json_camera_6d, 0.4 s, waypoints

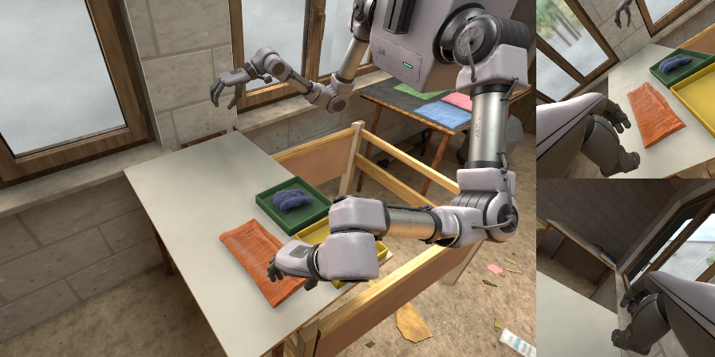R -161 -267 1090, -40 78 48, -83 -9 -54, 36, tips 15 21 124, 23 72 125, 5 72 125, -13 73 121, -33 73 110. L 66 214 662, -2 76 65, 68 49 -55, 40, tips 15 -20 124, 23 -74 125, 5 -75 125, -13 -74 122, -34 -75 109. Base. Camera 759, 0 -78 -63
{"right": {"position": [-0.161, -0.267, 1.090], "rotation": [0.382, 0.613, -0.691, -0.833, -0.094, -0.545], "gripper": 0.036, "thumb": [0.015, 0.021, 0.124], "index": [0.023, 0.072, 0.125], "middle": [0.005, 0.072, 0.125], "ring": [-0.013, 0.073, 0.121], "little": [-0.033, 0.073, 0.110]}, "left": {"position": [0.066, 0.214, 0.662], "rotation": [0.731, -0.434, 0.526, 0.682, 0.486, -0.547], "gripper": 0.040, "thumb": [0.015, -0.020, 0.124], "index": [0.023, -0.074, 0.125], "middle": [0.005, -0.075, 0.125], "ring": [-0.013, -0.074, 0.122], "little": [-0.034, -0.075, 0.109]}, "base": [0.000, 0.000, 0.000]}

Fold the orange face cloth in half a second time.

{"right": {"position": [-0.161, -0.266, 1.089], "rotation": [0.381, 0.615, -0.691, -0.834, -0.094, -0.544], "gripper": 0.036, "thumb": [0.015, 0.021, 0.124], "index": [0.023, 0.072, 0.126], "middle": [0.005, 0.073, 0.125], "ring": [-0.013, 0.073, 0.121], "little": [-0.033, 0.072, 0.110]}, "left": {"position": [0.065, 0.215, 0.661], "rotation": [0.731, -0.428, 0.531, 0.682, 0.489, -0.544], "gripper": 0.039, "thumb": [0.015, -0.020, 0.124], "index": [0.023, -0.074, 0.125], "middle": [0.005, -0.075, 0.125], "ring": [-0.013, -0.074, 0.122], "little": [-0.034, -0.075, 0.109]}, "base": [-0.031, 0.003, -0.172]}
